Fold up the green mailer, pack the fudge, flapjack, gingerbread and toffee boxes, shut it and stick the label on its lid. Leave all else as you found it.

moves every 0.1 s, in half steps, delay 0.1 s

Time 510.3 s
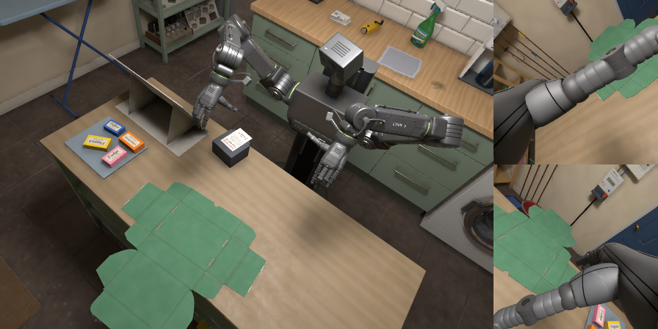C554 R495686430500600500443500418081t566477581i518589604m503590605r489590602l476588586e510664522 L584691387500600500557500582076t602499526i518411604m503410605r489410602l476412586e672658409

Rt512503489
Rt512501486
Rt510503488
Rt509504489
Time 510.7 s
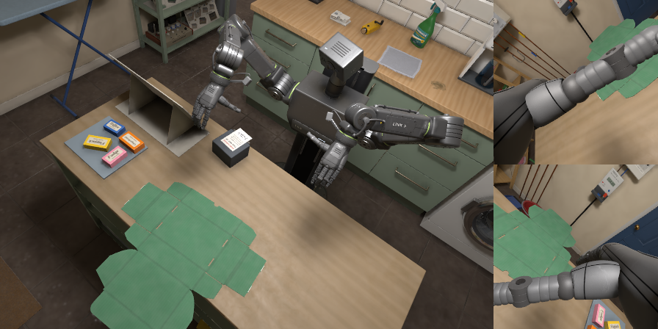C554 R495686430500600500443500418081t582482568i518589604m503590605r489590602l476588586e510664522 L584691387500600500557500582076t602499526i518411604m503410605r489410602l476413586e672658409

R504498502t509504488
Rt507504490
Rt507504488
Rt507503485
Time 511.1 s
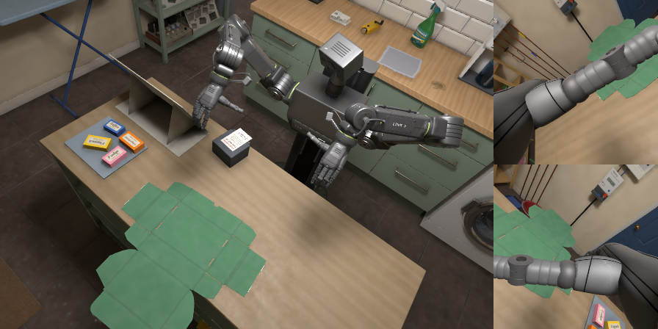C554 R495686430500600500443500418081t592489556i518589604m503590605r489590602l476588586e510664522 L584691387500600500557500582076t602499526i518411604m503410605r489410602l476413586e672658409

R502498502t506505486
Rt505505484
R498502498t504503482 L498502498
R482522474t503505485e482516474 L476520476498502502500
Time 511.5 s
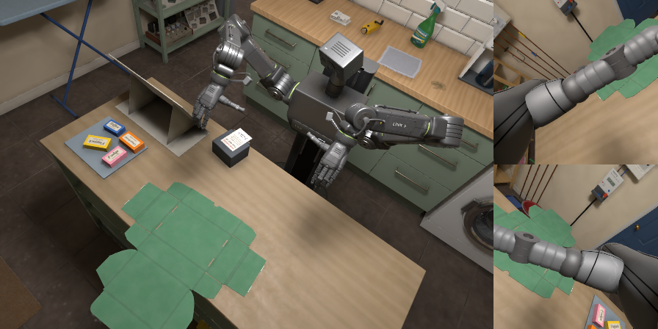C554 R495686430500600500443500418080t600496538i518589604m503590605r489590602l477588586e510664522 L584691387500600500557500582076t602499526i518411604m503410605r489410602l476413586e672658408

R460546447498502502500e474524452 L452540448496502502500
R442566425496502502500e473528436 L432556426494504502500
R435574414496502504500e472534427 L423564415494504503500
R433576412496502504500e472542423 L421564415492504503500
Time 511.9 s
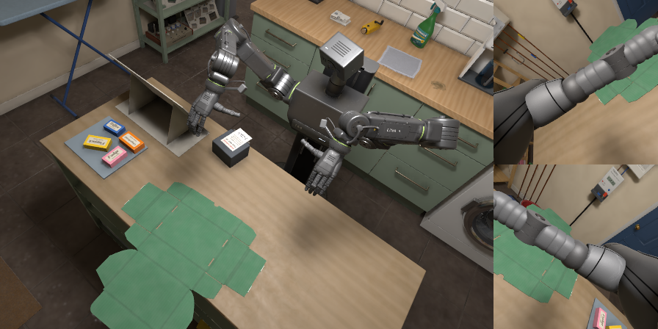C554 R489693422500600500443500418076t602501527i518589604m503590605r489590602l476588586e506667513 L576697379500600498558501582076t602499526i518411604m503410605r489410602l476413586e664660404

R435576414496502504500e476542420 L422564417492504505500
R435576414494504503500e479548416 L422566417492504505500
R435576412494504503500e481554412 L421566415492504505500
R433578410494504505500e487558409 L421566413492504505500
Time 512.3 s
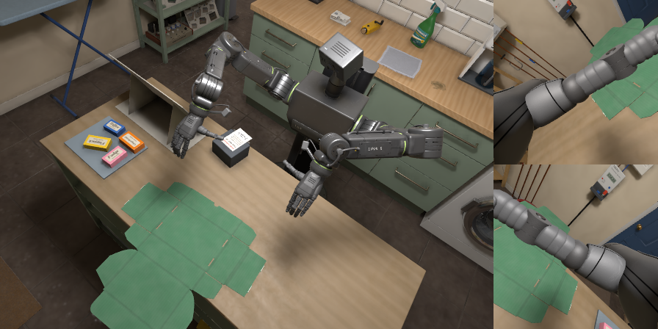C554 R478705408499600498442497419076t602501526i518589604m503590605r489590602l475588586e502675500 L563707365498600495560505580076t602499526i518411604m503410605r489410602l476413586e651664398

R433578412e496558405 L419566413490504505500
R434582418494504505500e501558408 L421566415490504505500
R436584427491504507500e505562416 L421566415490504505500
R436594443489506509500e499566436 L422568417490504505500
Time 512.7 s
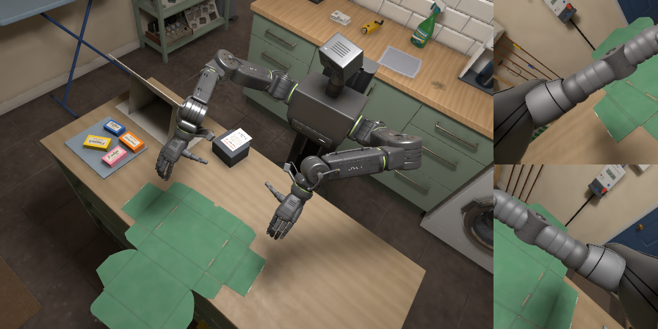C554 R467717394497600496440495420076t602501526i518589604m503590605r489590602l475588586e502684486 L549718351496600491561509579076t602499526i518411604m503410605r489410602l476413586e637672393

R437604459485508511500e494564455 L424572420489504507500
R436612469483508513500e491564467 L434584428487506509500e426590476
R436616477483510515500e490568471 L443598439483506511500e440592477
R433614481481508516500e486580477 L450608446479508512500e452600478
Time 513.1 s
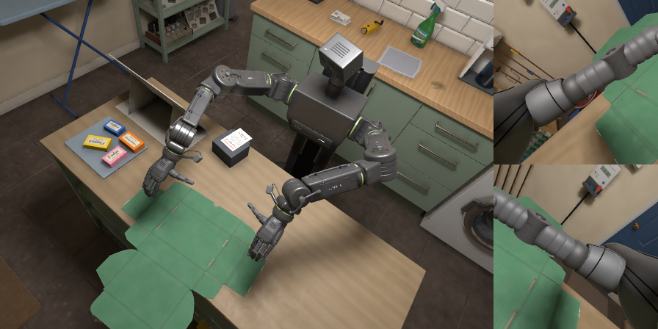C554 R456734386491599489438486423076t602501526i518589604m503590605r489590602l475588586e501693480 L537730338493599486563515576076t602499526i518411604m503410605r489410602l476413586e625685390

R429610486476506518500 L454614448479508514500e458610478
R422606494472504522500 L456618450477506516500e459620483
R422602498470504522500e493596485 L458618452477504516500e456624492
R436592499472502520500e499592484 L465614459477504516500e458616501
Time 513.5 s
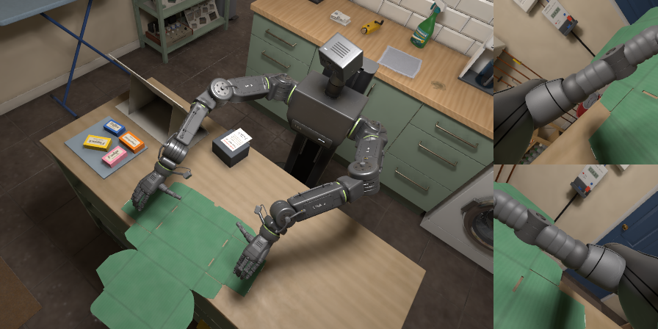C554 R444752383481596478437471428076t602501526i518589604m503590605r489590602l475588586e499706478 L529748329486596476564528572076t602499526i518411604m503410605r489410602l476413586e618702387

R456578500479502516500 L474604470479502516500
R478552500 L487574483485502513500
R494526502
R502508502
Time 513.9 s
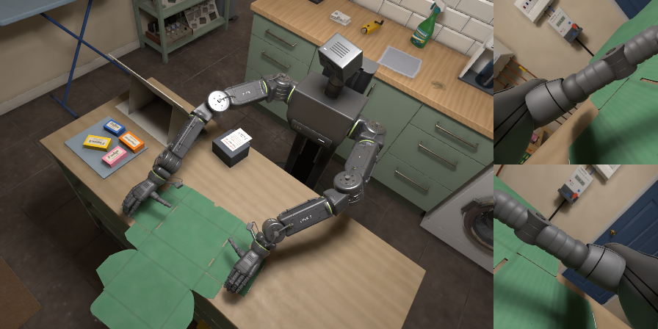C554 R436764383474591468439458432076t602501526i518589604m503590605r489590602l475588586e499716476 L524763324479592467563539567076t602499526i518411604m503410605r489410602l476413586e614714388

hold
hold
hold
hold
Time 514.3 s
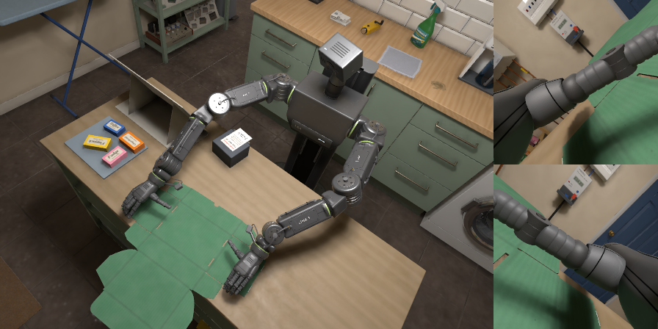C554 R435764383473591467439458433076t602501526i518589604m503590605r489590602l475588586e499716476 L524764324477591466562541567076t602499526i518411604m503410605r489410602l476413586e614715388

hold
R508496505
hold
R508496505
hold
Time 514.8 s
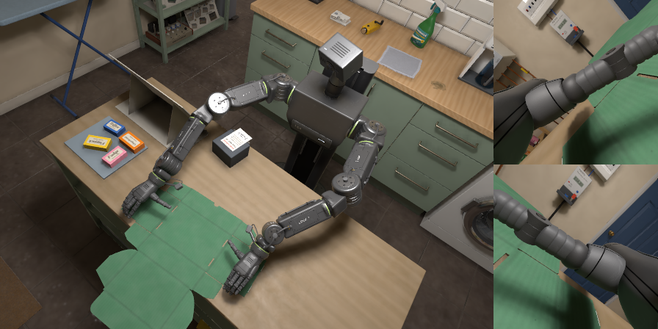C554 R436764383473591467439458433076t602501526i518589604m503590605r489590602l475588586e499716476 L524764324477591466562541567076t602499526i518411604m503410605r489410602l476413586e614715388

hold
hold
R504516500504500504500 L506516502
R504532500505500506500 L506534502
R504540498505500506500 L506540502
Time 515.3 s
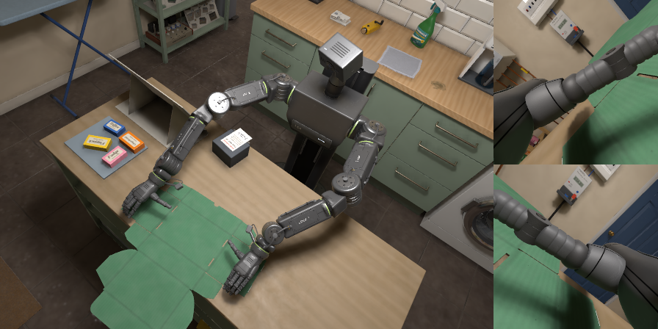C554 R436765383472591468440458432076t602501526i518589604m503590605r489590602l475588586e499717475 L524765324477591466562541567076t602499526i518411604m503410605r489410602l476413586e614716388

R504534500 L504536502
R506528502 L504530504
R506522504 L504524504
R506516504 L504516504
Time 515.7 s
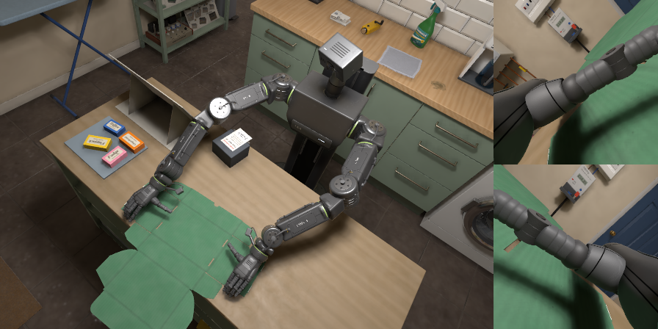C554 R435771382470591470441458431076t602501526i518589604m503590605r489590602l475588586e501721473 L524771324477591466562541567076t602499526i518411604m503410605r489410602l476413586e613720388

hold
hold
hold
R516500503502500500500 L501502514
